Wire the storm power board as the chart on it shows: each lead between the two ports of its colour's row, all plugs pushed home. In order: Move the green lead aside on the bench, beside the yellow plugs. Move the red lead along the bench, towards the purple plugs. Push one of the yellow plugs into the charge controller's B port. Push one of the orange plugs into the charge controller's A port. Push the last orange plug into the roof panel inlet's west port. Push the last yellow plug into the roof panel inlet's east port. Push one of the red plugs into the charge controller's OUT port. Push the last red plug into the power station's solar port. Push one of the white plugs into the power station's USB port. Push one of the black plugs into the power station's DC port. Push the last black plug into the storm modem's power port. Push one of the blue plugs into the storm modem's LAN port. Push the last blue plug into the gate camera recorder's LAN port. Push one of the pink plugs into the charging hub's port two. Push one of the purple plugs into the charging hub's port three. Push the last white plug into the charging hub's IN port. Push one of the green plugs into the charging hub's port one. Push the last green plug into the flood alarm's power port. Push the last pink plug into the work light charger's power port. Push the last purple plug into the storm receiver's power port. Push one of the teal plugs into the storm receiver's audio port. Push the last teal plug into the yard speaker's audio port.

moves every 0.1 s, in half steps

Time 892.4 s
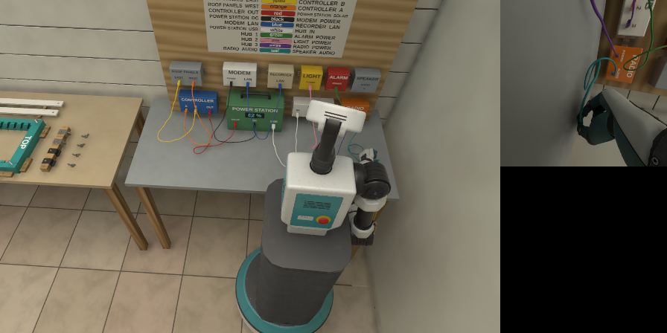C553 R656833513579556525472497596000t512537624i521556626m506543567r490540559l479540553e610808402

R496506495t507516495m500500497r500501498l500501498
R496498495
R499490496t508516495m500501498r500501498
R504482501
R512470504500500500500t508514495i497483493m500501499r499501499l500501499
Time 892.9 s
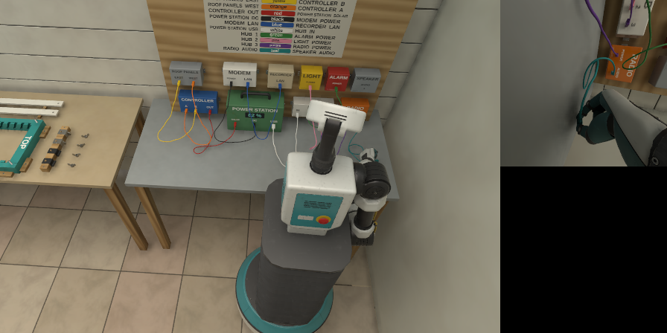C553 R656832513578558524473498596000t514537624i522556626m506544564r490541557l479541551e610808402

R519462506t507508497i496488495m500501499
R517468505t506507498i497490496r500502499
R508480504t503508498i500491497
Rt500510497r500501500l500500501
Ri501492498m500500501
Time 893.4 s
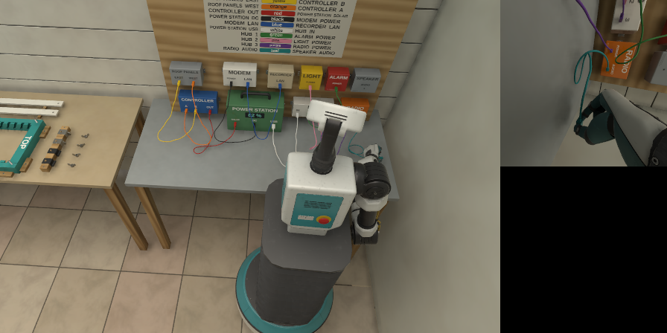C553 R660826514578558524473497596002t517534625i516557626m506545563r490543556l478542551e614807403

hold
hold
hold
R493472505499492503500
R487442511499480504500t500508498i501490497
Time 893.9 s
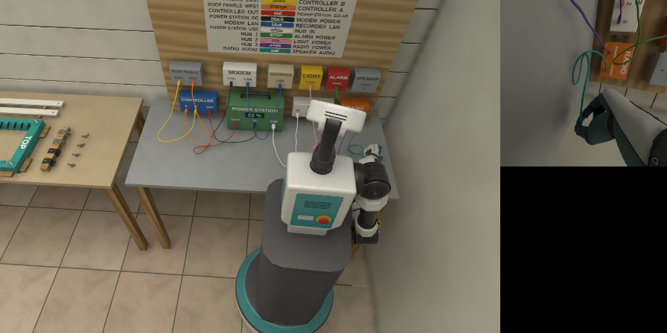C553 R659825514577558525471498596001t517535624i516557626m506545564r490543556l478542552e614807403

R476412521498466505500t500509497i502489496
R466404524495456504500
R458394532492446501500t501511497i502488496m500500499l501500500
R456394537490442497500t501514496i502487495
R454392546489438493500t501515495i502485494
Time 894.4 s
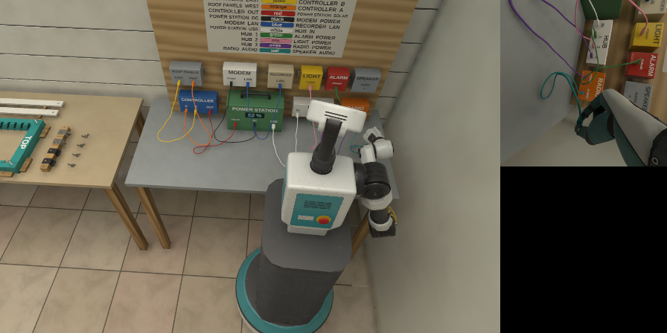C553 R649799523560561552433502574001t516535624i516557626m506545563r490543556l478542551e631802409

R457394553488436491500t502517494i503483493l500500499
R462398560489436493500t502518494i503482493r500500499
R468406566490436497500
R473410575495436504500
R479414579499438509500
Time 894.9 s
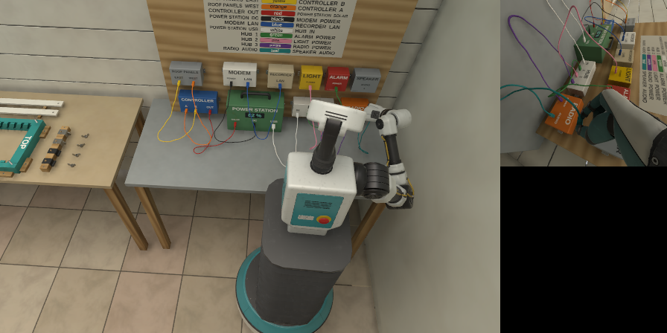C553 R640776539527563573404509528000t514536624i518557626m506545563r490543556l478542551e649788432

R487428583505448513500
R492444586507460514500
R493466577506474511500t505517494i501481492
R492478562502486506500t505514495i500484493
R493490534501494502500t505516495i501482493
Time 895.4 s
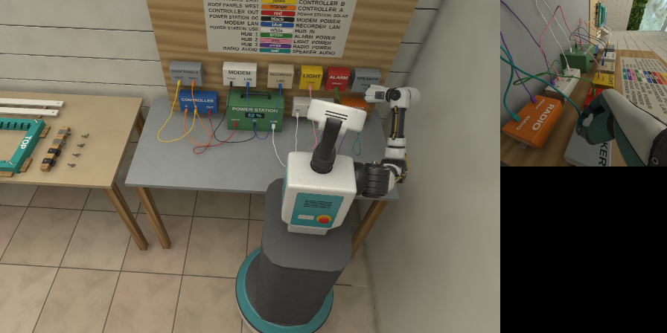C553 R637766559502562578400500502001t515535624i516556626m506545563r490543556l478542551e645776456

Rt505517494
Rt503513496i502488496
Rt502508497i501492497
R497496499
Rr500500501l500500501
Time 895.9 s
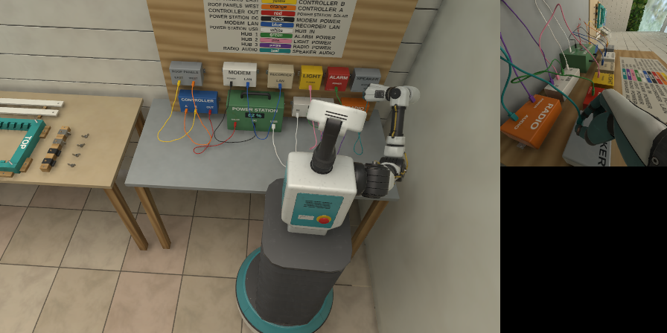C553 R637766559501562579400500502001t516534624i516557626m506545563r490543556l478542551e644775458

Rm500500501
hold
hold
hold
hold
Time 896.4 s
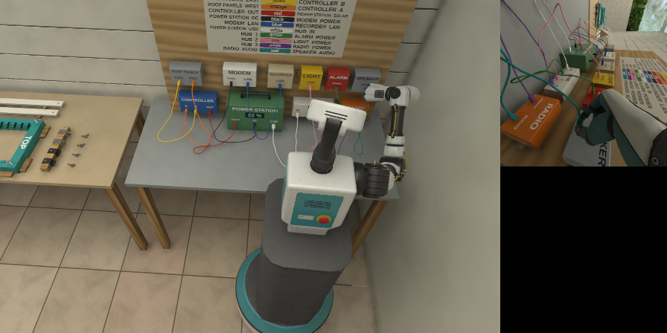C553 R637766559501562579400500502001t516535624i516557626m506545564r490543557l478542551e643775458

R499496496
hold
hold
R497496497t500509498l501500500
hold
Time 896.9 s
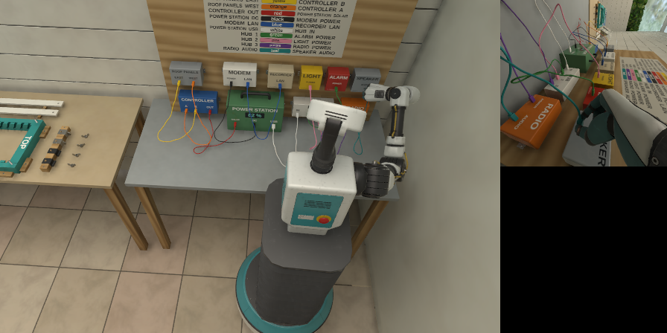C553 R637766559501562579400500502001t515534624i516557626m506545564r490543557l478542551e644775458

hold
hold
hold
hold
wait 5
R493498505504504501500
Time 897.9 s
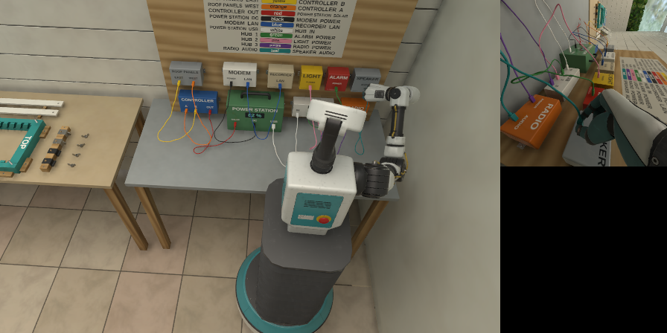C553 R637766559501562579400500502001t515535624i516557626m506545564r490543557l478542551e644775458

R489498512506508500500
R488498515506508500500
R493496511
R498496507
hold
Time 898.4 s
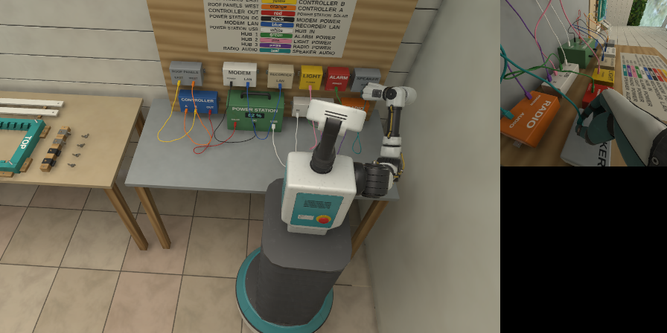C553 R636766562505559581400500506001t515535624i516557626m506545564r490543557l478542551e641777459

R498496501
hold
hold
hold
hold
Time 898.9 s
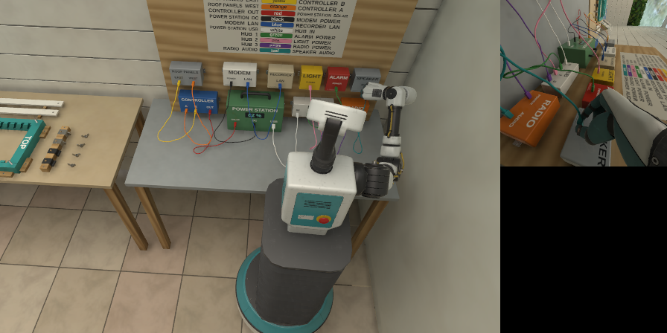C553 R636766562505559581400500506001t515535624i516557626m506545564r490543557l478542551e641777459

hold
hold
hold
hold
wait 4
R498496501
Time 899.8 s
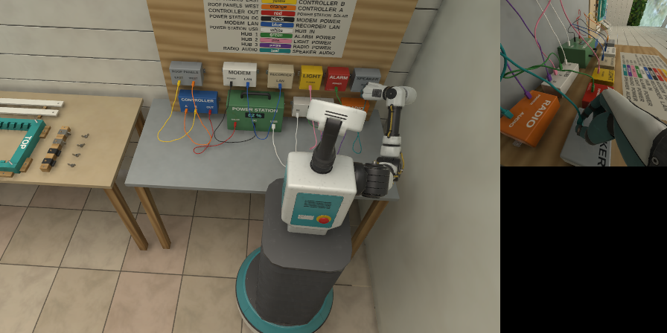C553 R636766562505559581400500506001t515535624i516557626m506545564r490543557l478542551e641777459

R497496503
R498496505500502500500
R497496503
R497496503
R499496503500498500500
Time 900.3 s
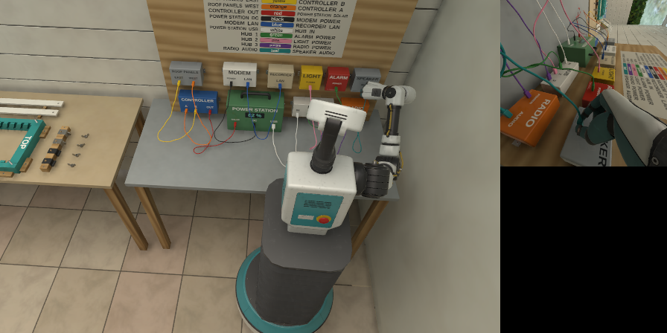C553 R636767564505559581400500507001t515535624i516557626m506545564r490543557l478542551e640776460

R499496504
hold
R498496501
hold
hold
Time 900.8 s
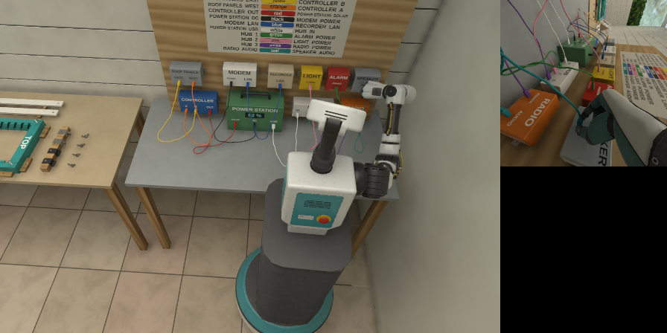C553 R636766564505559581400500506001t515535624i516557626m506545564r490543557l478542551e640775461

hold
hold
hold
R498496501500498500500
R499496503
